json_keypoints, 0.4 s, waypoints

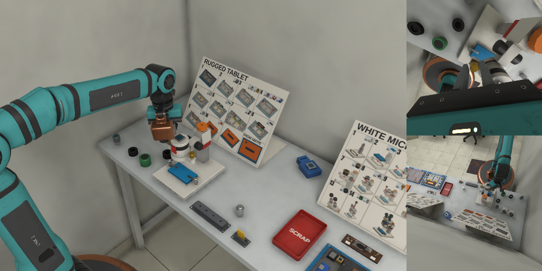R 541 92 160, 1 -8 -100, 78 -63 5, 25. Base. Camera 28 -745 934, 49 61 -62, 77 -64 -3
{"arm": {"points": [539.9, 101.0, 279.2, 523.2, 106.2, 158.3, 558.4, 77.6, 160.7]}, "base": [0.0, 0.0, 0.000]}

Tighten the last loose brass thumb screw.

{"arm": {"points": [539.6, 100.7, 285.6, 517.4, 92.2, 165.8, 562.8, 91.8, 166.0]}, "base": [0.5, 0.0, 0.000]}
